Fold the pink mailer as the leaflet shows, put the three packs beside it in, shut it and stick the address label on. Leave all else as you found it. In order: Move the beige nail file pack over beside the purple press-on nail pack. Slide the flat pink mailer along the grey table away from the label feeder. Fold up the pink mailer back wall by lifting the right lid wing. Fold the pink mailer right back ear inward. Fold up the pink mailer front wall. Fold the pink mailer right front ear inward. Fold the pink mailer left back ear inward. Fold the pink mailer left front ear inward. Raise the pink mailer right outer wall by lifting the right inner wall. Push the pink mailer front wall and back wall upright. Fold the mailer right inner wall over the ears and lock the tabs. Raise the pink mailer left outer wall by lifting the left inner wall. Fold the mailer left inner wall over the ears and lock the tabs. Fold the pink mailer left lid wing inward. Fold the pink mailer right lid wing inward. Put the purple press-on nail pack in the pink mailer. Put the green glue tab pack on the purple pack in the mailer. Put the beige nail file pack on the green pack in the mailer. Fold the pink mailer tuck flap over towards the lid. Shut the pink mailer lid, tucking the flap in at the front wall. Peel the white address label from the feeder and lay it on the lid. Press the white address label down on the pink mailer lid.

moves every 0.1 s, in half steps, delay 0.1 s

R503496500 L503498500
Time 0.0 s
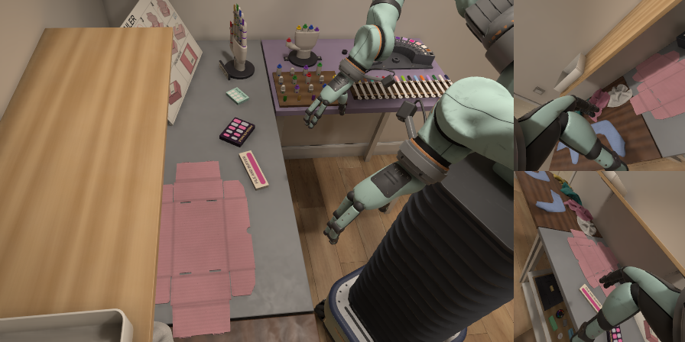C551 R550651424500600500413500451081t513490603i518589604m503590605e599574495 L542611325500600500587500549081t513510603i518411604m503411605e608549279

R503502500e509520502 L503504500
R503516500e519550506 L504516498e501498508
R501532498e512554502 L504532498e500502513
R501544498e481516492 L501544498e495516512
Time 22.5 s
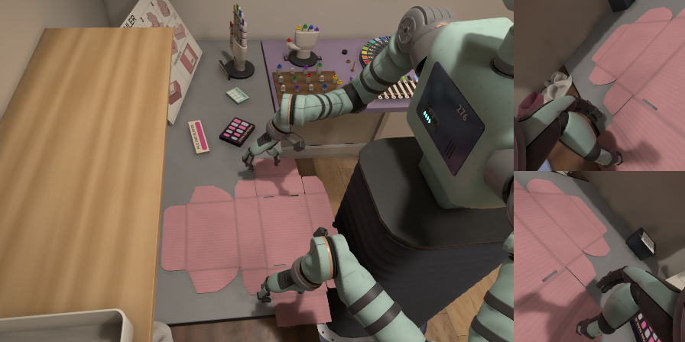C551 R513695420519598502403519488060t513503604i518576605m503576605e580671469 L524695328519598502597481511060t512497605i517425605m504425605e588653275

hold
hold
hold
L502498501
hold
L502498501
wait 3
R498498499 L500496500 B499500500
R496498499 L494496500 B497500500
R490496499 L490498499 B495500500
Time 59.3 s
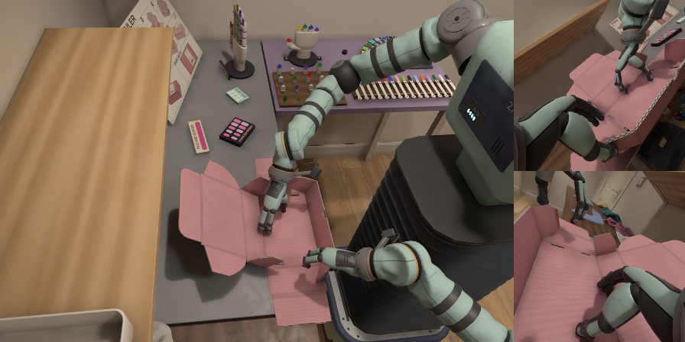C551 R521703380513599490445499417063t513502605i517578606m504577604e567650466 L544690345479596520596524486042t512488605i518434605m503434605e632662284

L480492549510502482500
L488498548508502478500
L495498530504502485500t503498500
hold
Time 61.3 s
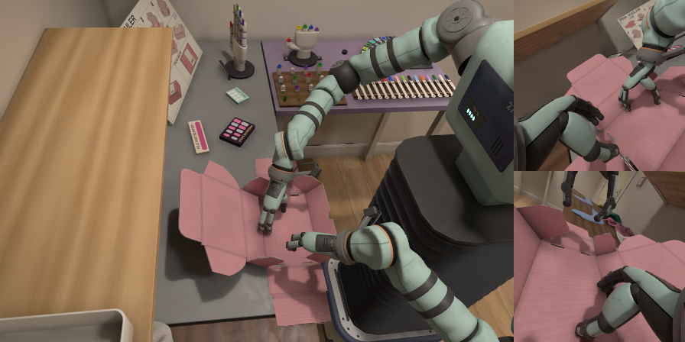C551 R521703380514599490445499417063t513502605i517578606m504577604e567650466 L536681350492595531599511492045t513489604i518432605m503432605e616662288

L537496515490502515500t500502500i500498500m500498500
L549496523487504515500t500505500i500495500m500494500
L551496527484504516500t500502500i500498500m500498500
L545498527486502514500t500506500i500494500m500494500
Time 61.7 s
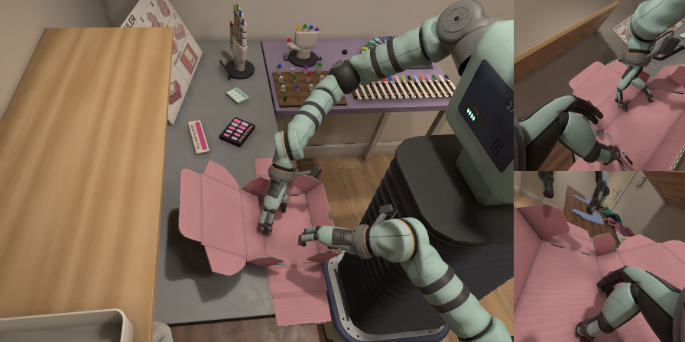C551 R521703381513599490445499417063t513502605i517578606m504577604e567650466 L542681352483595525597520489050t513492604i518429605m503429605e623665289

L539500525487500515500t500502500i500498500m500498500
L533506523489498517500t500507500i500493500m500493500
L530512520489496517500t500503500i500498500m500498500e537512518
L526518522490496518500t500507500i500493500m500493500
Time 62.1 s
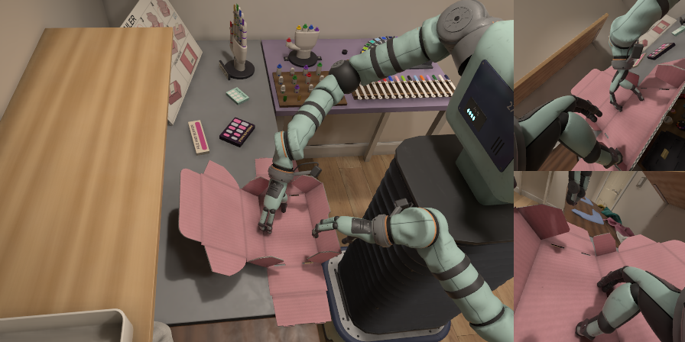C551 R521703381514599490445499417063t513502605i517578606m504577604e567650466 L552681358469594514594532487063t513498605i518423605m503423605e632669294

L523522522491496516500t500503500i500498500m500498500
L519524521494496513500t500507500i500493500m500493500
L510524519495498512500t500503500i500498500m500497500
L494522516496498507500t500506499i500494499m500493500
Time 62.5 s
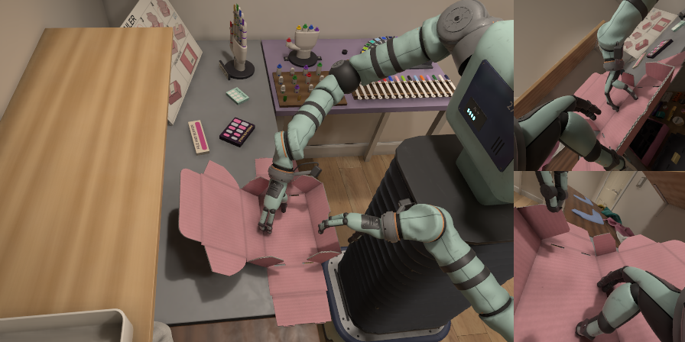C551 R521703381513599490445499417063t513502605i517578606m504578604e567650466 L556687362458590507590543487075t513505605i518416606m503417605e640671298

L477520515499500504500t500503499i500498499m500497500
L464516509t500505499i500495499m500495500
L458510504e462502505
L457496501500498494500e455502507
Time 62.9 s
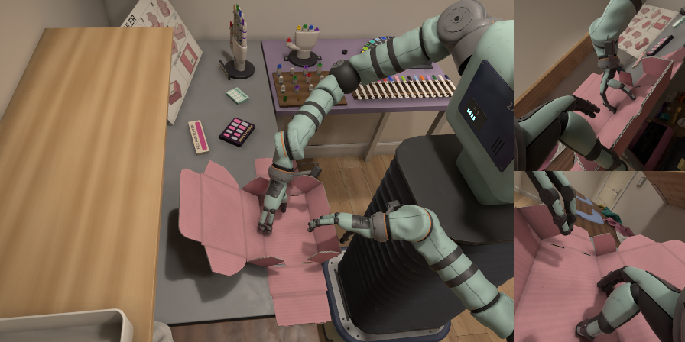C551 R521703381513599490445499417063t513502605i517578606m504578604e567650466 L550691364455589506588545487081t512509604i518412604m503412605e638672301

L460484498499498486500
L460490498497500479500
L460500498496500473500
L472510500496500471500t500498501
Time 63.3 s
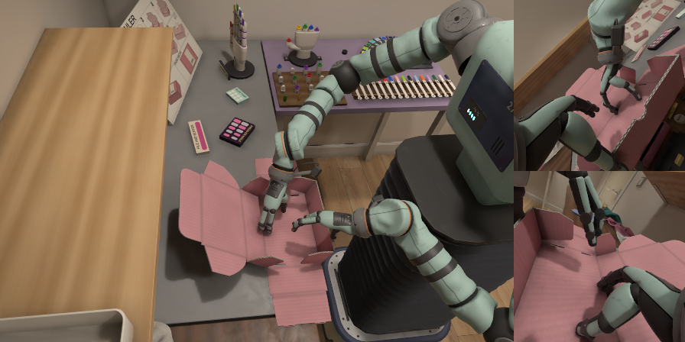C551 R521703381513599490445499417063t513502605i517578606m504578604e567650466 L542690364467594505593534487081t513512603i518411604m503411605e627673304

L485516503496500471500
L493522505495500469500
L502528507496502471500t501497501e473500522
L506528505497500476500e483500514
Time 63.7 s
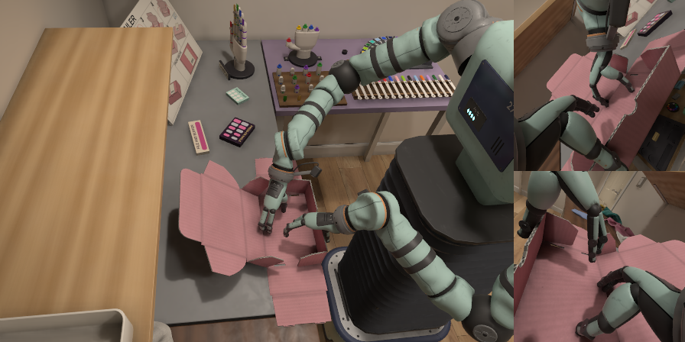C551 R521703381513599490445499417063t513502605i517578606m504578604e567650466 L539695365490599501598511486081t512512603i518411604m503411605e619673310

L507528504497500485500
L510526503499500492500
L512526502
L506522500
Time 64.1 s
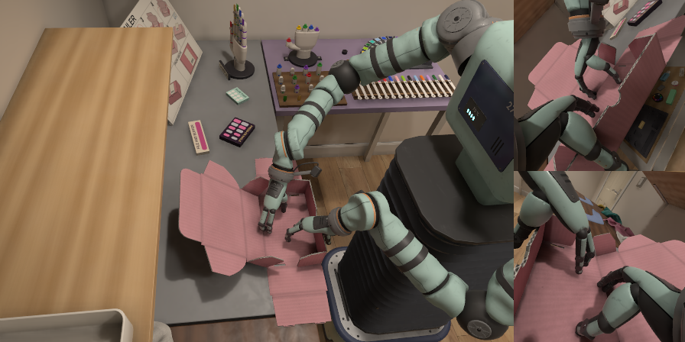C551 R521703381514599490445499417063t513502605i517578606m504577604e567650466 L542701366500600500599500486081t513509604i518411604m503411605e617673312

L501516498
L500516500t499500500
L500518500
L498518499m501500501
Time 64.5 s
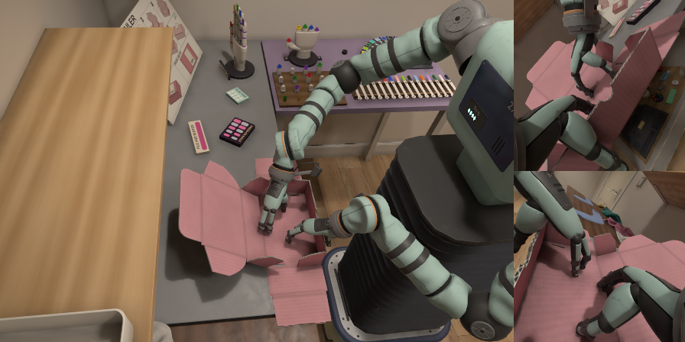C551 R522702381513599490445499417063t512503605i517578606m503578604e567650466 L542703366498600500599502486081t513510604i518411604m503410604e618673311

hold
Lt500501500
Lm501500502
R502508504
R503474505
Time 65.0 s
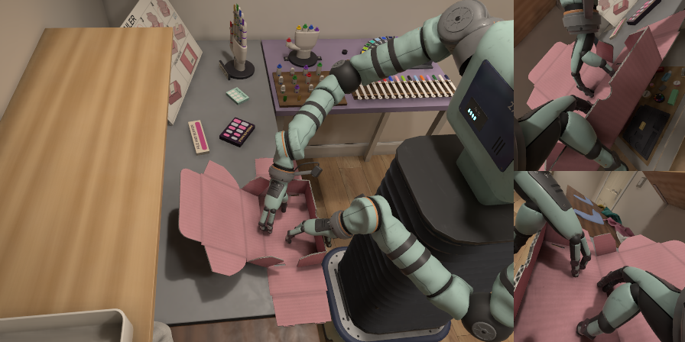C551 R522702381513599490445499417063t512503605i517578606m503578604e567650466 L542703366497600500599503486081t513511603i518411604m503410604e619673311

R502434510500504497500t500501500i500496500m500495501 Lm501500503
R503412531497516495500t500512500i500489500m500492500
R506416555495528493500t501518500i500486500m500490500
R509438567494534492500t500501500i500499500m500499501
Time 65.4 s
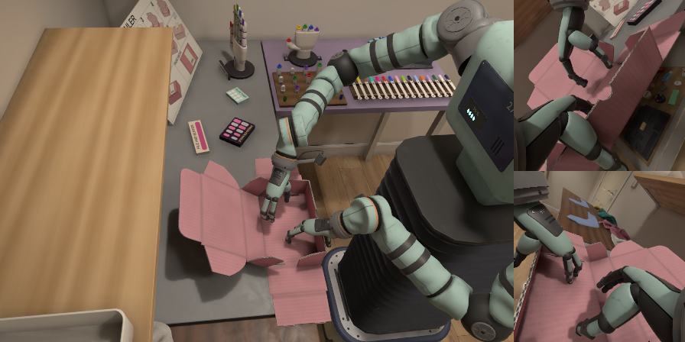C551 R523691384514598488440499420057t513505605i517574606m503575605e566646472 L542703366496600500599504486081t513511603i518411604m503411605e619673311

R506464570492536491500i500505500
R503482568494534492500m500503500
R501496564492532494500
R499502560491530498500
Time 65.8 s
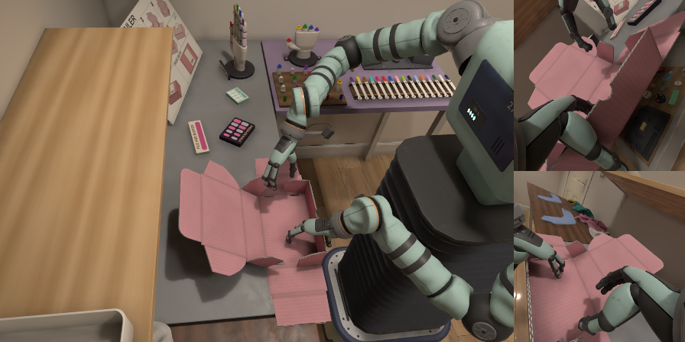C551 R524682397515597480423499436052t513508605i517572606m503573606e572643487 L542703366496600500599504486081t513511603i518411604m503411605e619673311

R501504558490530499500t500497500i500502500m500502500 Lm501499501
R501506558490530499500 Lt501499500
R501508558490530502500t500496499i500503499m500504500
R499512560490530502500t500496500i500503500 Lm502498501
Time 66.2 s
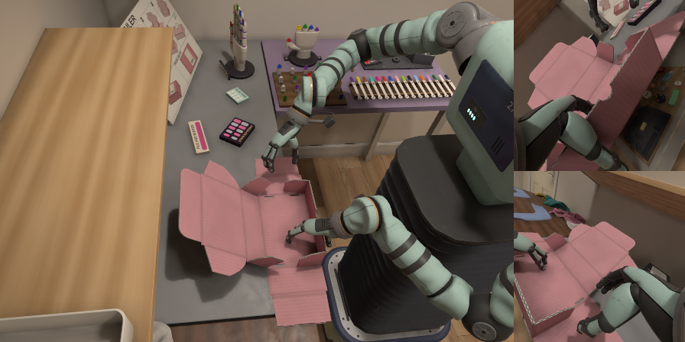C551 R525682411511595470410496456057t512505605i517574606m503574605e583644497 L542703366496600500599504486081t513511603i518411604m503411605e619673311

R498516558490530505500t500496500i500504500m500504500
R497518553492528506500t500495500i500505500m500505500
R497518547492526506500 Lt500499500
R497514531495516503500
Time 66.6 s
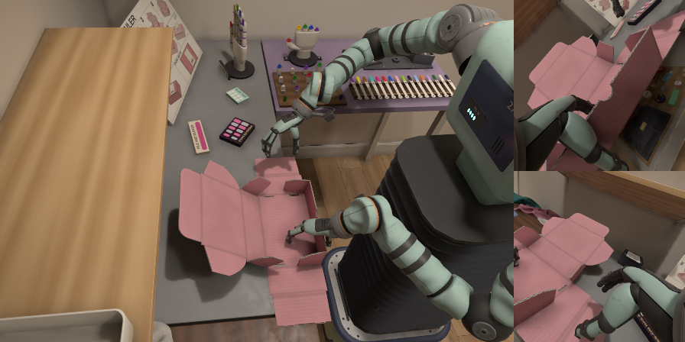C551 R525685425498592460402490481067t512500605i518579605m503579605e596646503 L542703366496600500599504486081t514510603i518411604m503410605e619673311

R498508514499508502500 Lt499499500
Lt499499500
R496500499 Lt499499500
R496500499500500500500 Lt500498500
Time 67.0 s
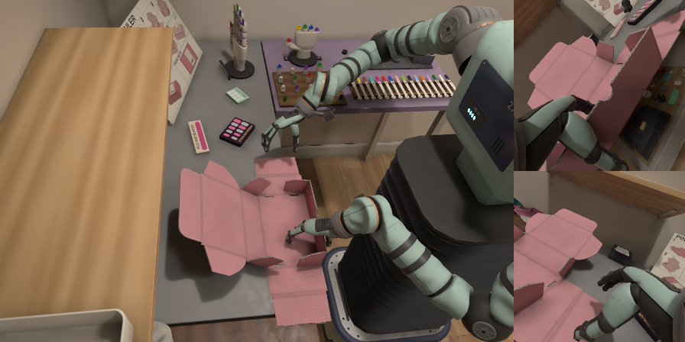C551 R525687430493591458401488490071t512498605i518581605m503582605e602648504 L542703366496600500599504486081t513509603i518411604m503410605e619673311

hold
hold
R497498497 Lt500498500
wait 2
Lm502498502
Re516524484
Re533550465
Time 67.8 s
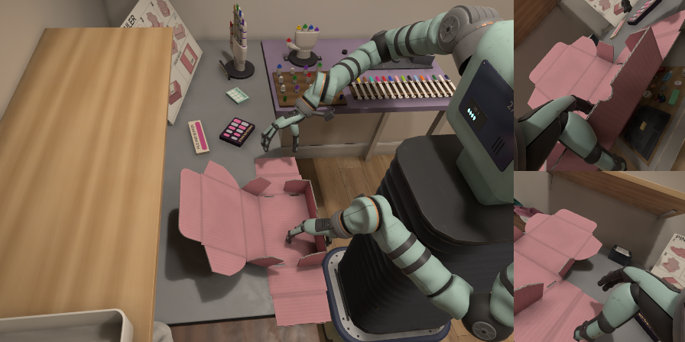C551 R525687430493591458401488490071t512498605i518581605m503582605e602648503 L542703366496600500599504486081t513505603i518411604m503410605e619673311

Re538562451
Re539562441
Re537560432 Lm502498501
Re533556423
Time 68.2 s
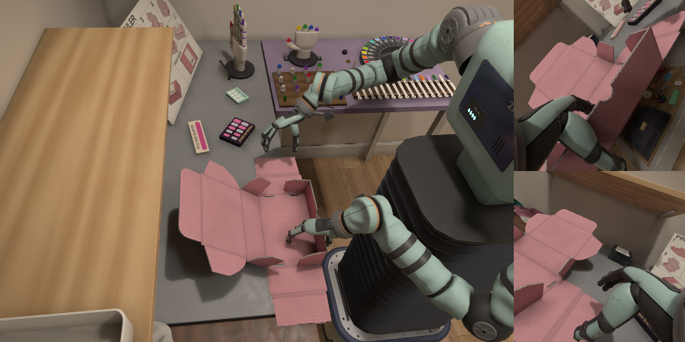C551 R525687430493591458401488490071t512498605i518581605m503582605e609660493 L542703366496600500599504486081t513505603i518411604m503410606e619673311

Re523540438
hold
Lm502498500
hold
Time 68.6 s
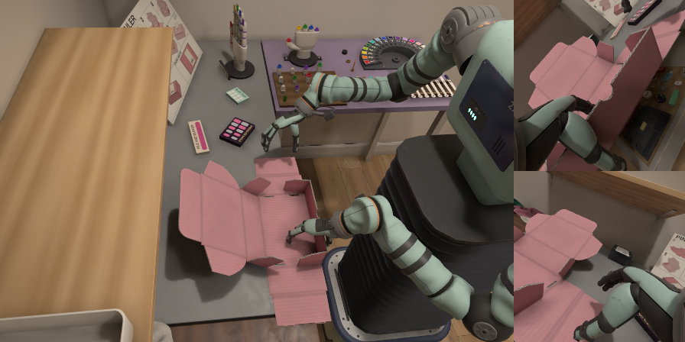C551 R525687430493591458401488490071t512498605i518581605m503582605e614669482 L542703366496600500599504486081t513505603i518411604m504410605e619673311

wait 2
R499518536490506502500t500497500i500503500m500503500
R502536569482514503500 Lm502499501
R502542569481516504500t500495499i500505499m500505500
R499546551484516507500t500498500i500502500m501502500
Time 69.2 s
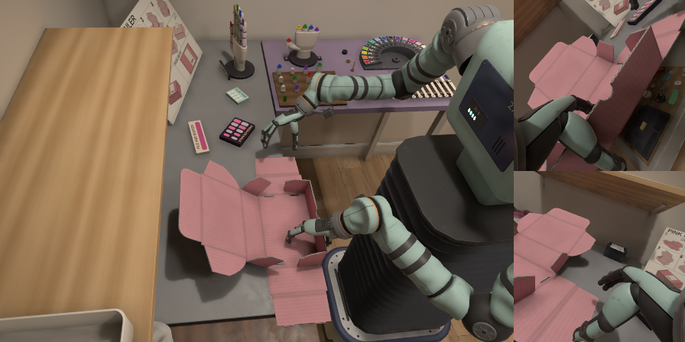C551 R525691437490587452401486496076t512495605i518584605m503584605e620668485 L542703366496600500599504486081t513505603i518411604m504410605e619673311

R497552529485518508500t500495499i500504499m501505500 Lm502499502
R495554509488518508500e529520462
R495538493493512505500m500503500e518520460
R494518479497506503500
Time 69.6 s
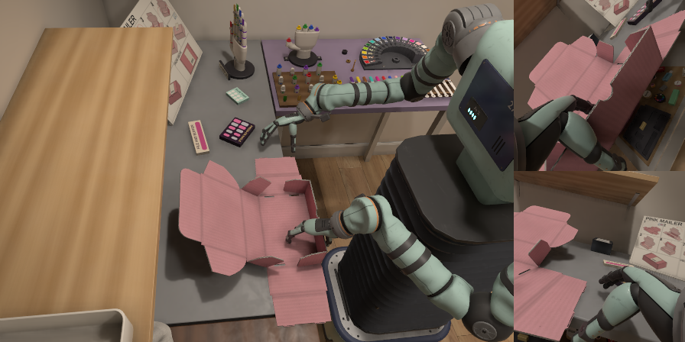C551 R525702444478580444403480510081t512491604i518588604m504588605e628669482 L542703366496600500599504487081t513505603i518411604m503410605e619673311

R493504471
R493494471500500497500
R491478477495500490500t501500500
R486464483490498484500
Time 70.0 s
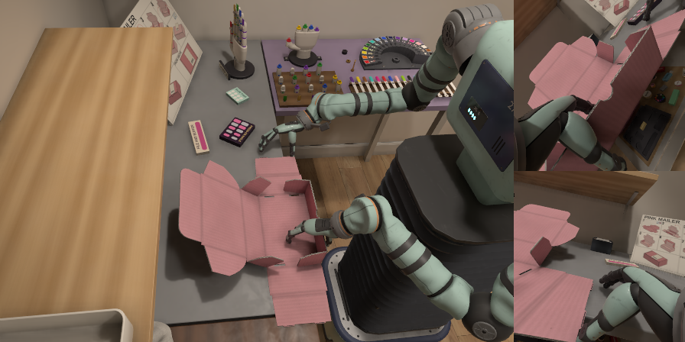C551 R524704439476579444403480513081t509490603i518589604m504589605e628672476 L542703366496600500599504486081t513505603i518411604m504410605e619673311

R479466482484492481500t505500501
R471470475478486479500t506501501
R468476470475484477500t506502501
R469482466477482475500t506503502 Lm502502502
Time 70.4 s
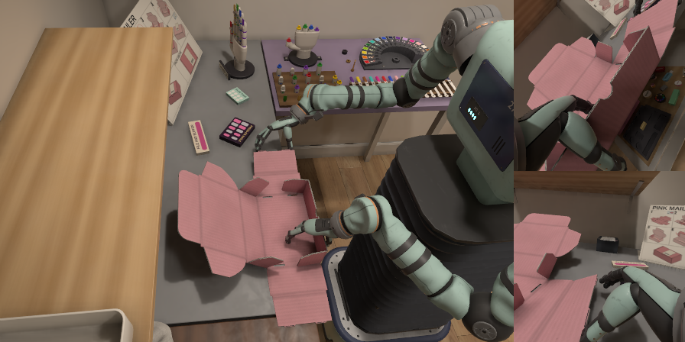C551 R521697435490574434401494508081t510487602i518589604m504589605e619670480 L542703366496600500599504487081t513505603i518411604m503408605e619673311

R471488463478482476500t505503501 Lm503503502
R471490463481482476500
R473490461482482475500t502502501 Lm503504502
R474492460484484473500
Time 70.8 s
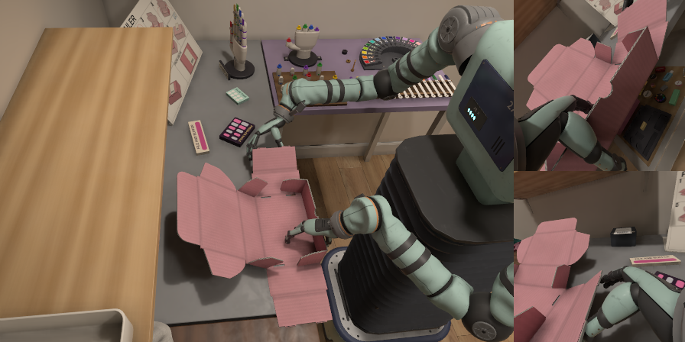C551 R516694428510563423401510496081t514489603i518589604m504589605e603666482 L542703366496600500599504487081t513505603i518411604m503407605e619673311

R477498459486486473500t501502501 Lm503505502
R478502461489488470500
R480502462493488465500 Lm503506502
R481504463496490465500t501501500
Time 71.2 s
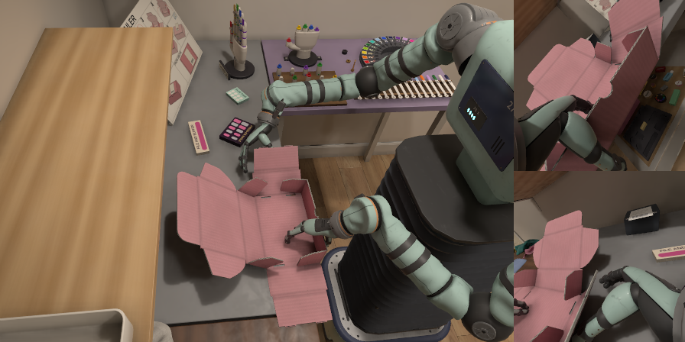C551 R511693418534547418407532480081t514490604i518589604m504589605e589662477 L542703366496600500599504487081t513505603i518411604m503408605e619673311

R484506463499490467500 Lm503506502
R486504464499492470500 Lm503507502
R492500478499496483500
R496498492501498496500
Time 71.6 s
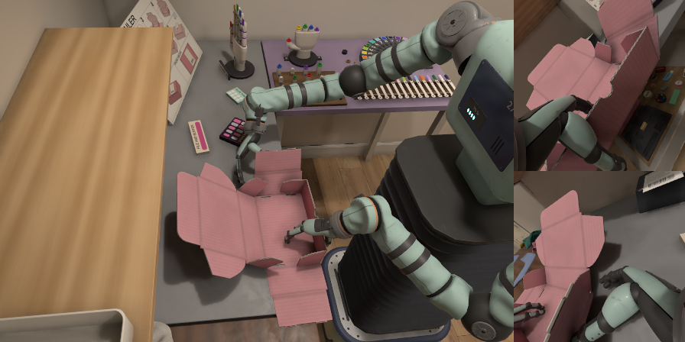C551 R508693410551533421420553471081t513490603i518589604m504589605e575656470 L542703366496600500599504487081t513505603i518411604m503409605e619673311

R500498497t501501501
Lt500501500m503507502
Lt499500500m503508503
R498500493500498497500t501502501i500499501m500499500 Lt500499500
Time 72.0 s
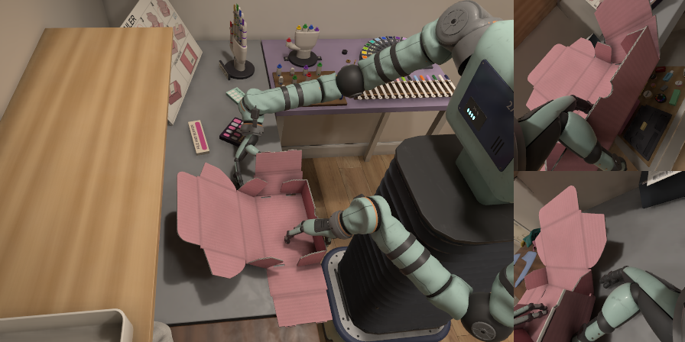C551 R508693409552533421422555471081t513490603i518589604m504589605e574656469 L542703366496600500599504487081t513506603i518411604m503409604e619673311

R495500478496494489500t501503501 Lt500499500
R492500467494490482500t500505501i500496501m500496500 Lm503509503
R492498467494488482500t500506502i500493502m500498501
R495496472493492486500t501515503i500487502m500494500
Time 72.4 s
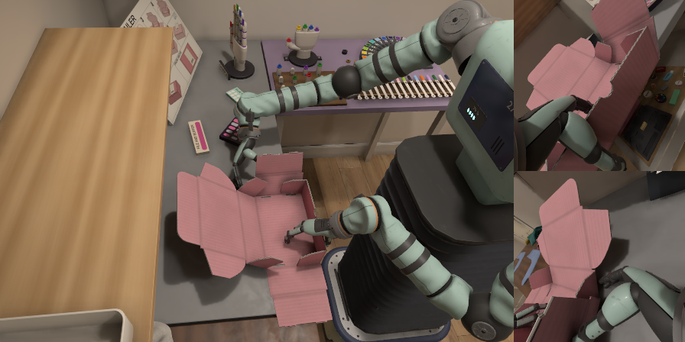C551 R507694406558526423428560465081t512491604i518587605m504588605e568653463 L542703365496600500599504487081t513505603i518411604m504409605e619673311

R503494481493500496500t501515503i500487501m500494500 Lm503509503
R508490494492506504500t501514503i500489501
R514486499491508508500t501511501i500492500m500496500 Lm502509503
R517484501492506509500t501509500m500497500 Lm502510503
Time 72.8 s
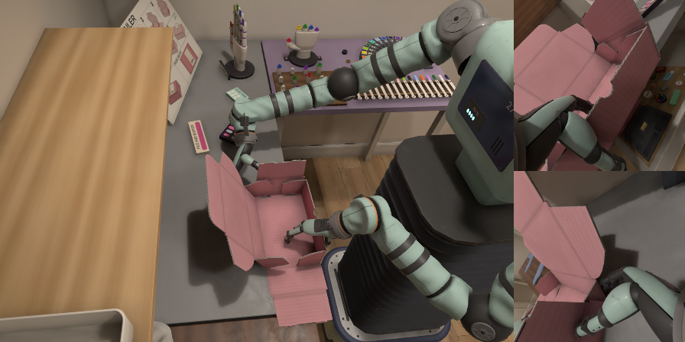C551 R507692402561519423431560461063t512503606i517575606m504581605e567652460 L542703365496600500599504487081t513505603i518411604m504409605e619673311

R521484502495500509500
R523486501496498507500t500500499
R521488500497502503500t500493499i501499499
R518490500498510499500t500494499 Lm502510503
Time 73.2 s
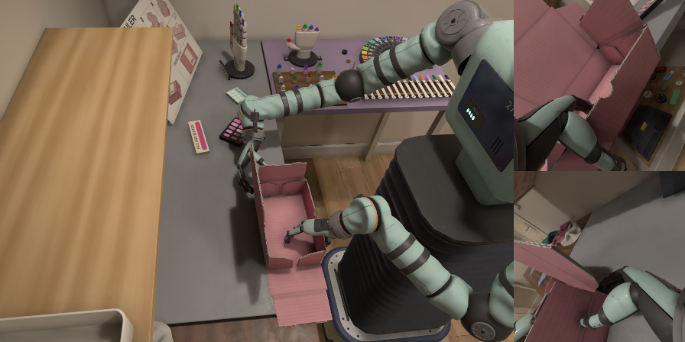C551 R511690402558519421427555460052t513512607i517573606m504579605e574657465 L542703365496600500599504487081t513505603i518411604m504409605e619673311

R517494499498518499500i500499499m500498500
R517496496499524502500i500497500m500496500
R514498493497530503500t501500500
R512500489498532506500e560534503
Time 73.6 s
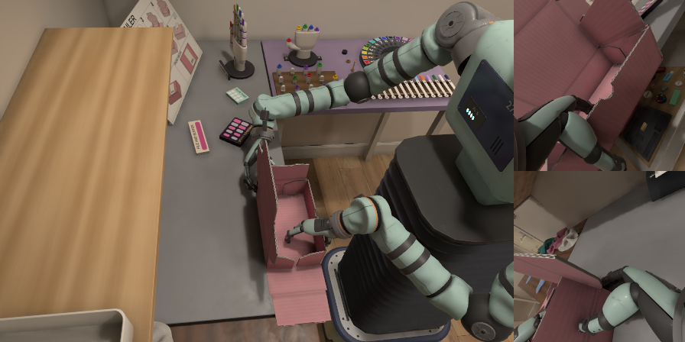C551 R514688402547520414421553469058t512506605i518574605m504581605e582662470 L542703366496600500599504486081t513505603i518411604m504411605e619673311

R512502489497530510500t501501500i500496500m500495500e560534493
R512504489496524517500t501500500i500497500
R513506488495520525500t500499500i500499500m500497500
R509508489497514529500 Lm501508502
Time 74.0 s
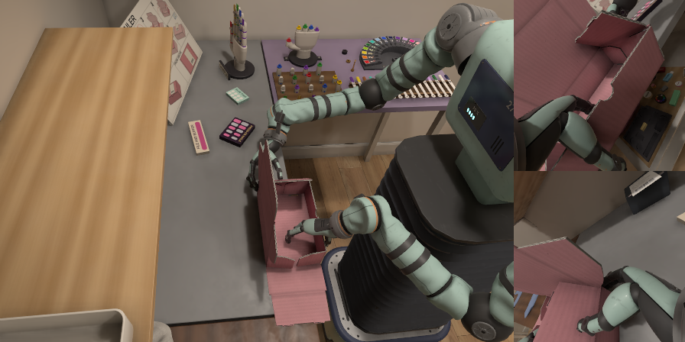C551 R516689401526520406412545485057t514506605i518572605m504579605e595668470 L542703366496600500599504486081t513505603i518411604m504411605e619673311

R501508490496508526500t498497499i500502500m500499500 Lt501500500
R495510493498504521500t496494499i500506500m500502500
R497512495499502523500t496493499i500508500m500503500
R501512496499502523500t494494499
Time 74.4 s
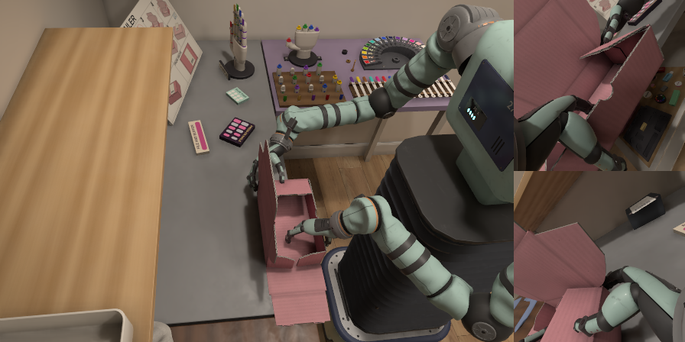C551 R516690400516521404404528490061t518503605i518575605m504578605e601672465 L542703366496600500599504486081t514506603i518411604m504411605e619673311

R503508497500502516500t492494499
R501506498501500508500t490494499
Rt489494499
Rt487493499 Lm500508502
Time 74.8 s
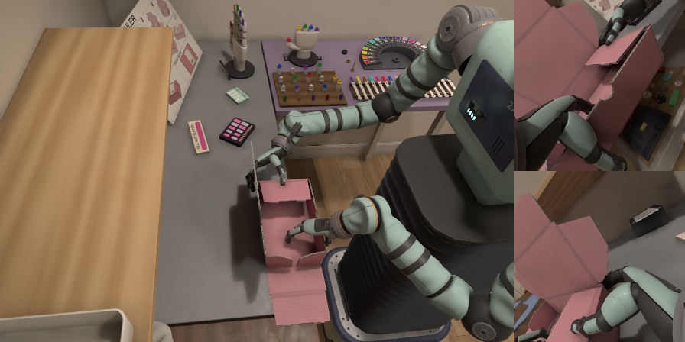C551 R515691400512522403402516491068t520500605i518581605m504581605e603673463 L542703366496600500599504486081t514506603i518411604m504411605e619673311

Rt486493498
Rt485494498 Lt500500501
Rt484495497
Rt483495497 Lt499499500m500508503
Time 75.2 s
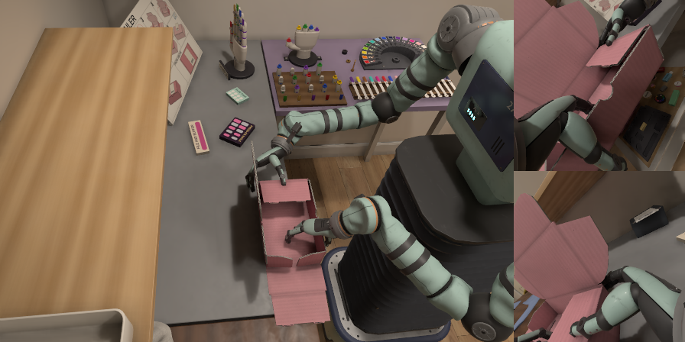C551 R515691400512522403402516491070t518498605i518581605m504581605e603673462 L542703366496600500599504486081t514506603i518411604m504411605e619673311

Rt482495497
hold
Rt482494497 Lm500508503
Rt482495496
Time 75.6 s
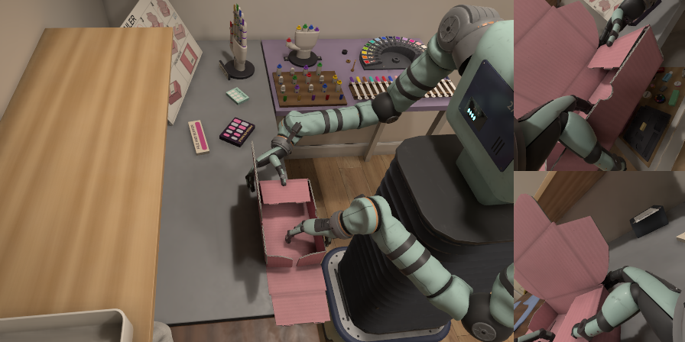C551 R515690399512522403402516491070t516498605i518581605m504581605e603673462 L542703366496600501599504486081t513505603i518411604m504410605e619673311

Rt481495496
hold
hold
Rt481495496
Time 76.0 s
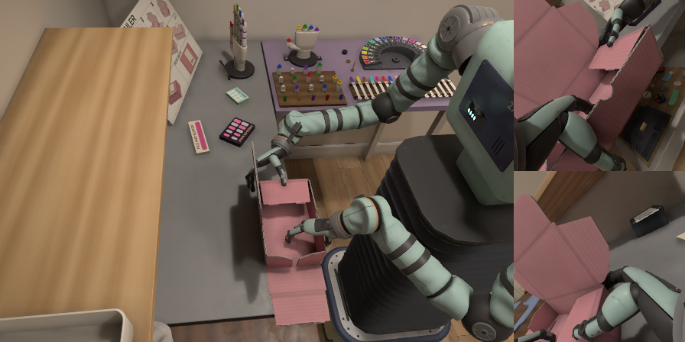C551 R515690399512522403402517491070t515498605i518581605m504581605e603673462 L542703366496600501599504486081t513505603i518411604m504410605e619673311

Lt501500500
Rt481495495
Rt481495495
Rt481494495
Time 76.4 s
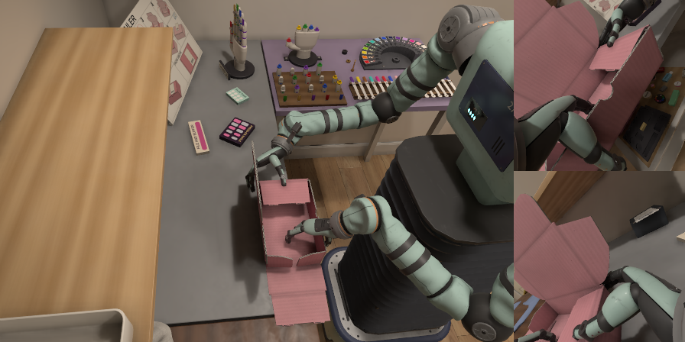C551 R515690399512522403402517492070t514498605i518581605m504581605e603673462 L542703366496600501599504486081t514505603i518411604m504410605e619673311

hold
Rt480495495
Rt479495495
Lm499507502
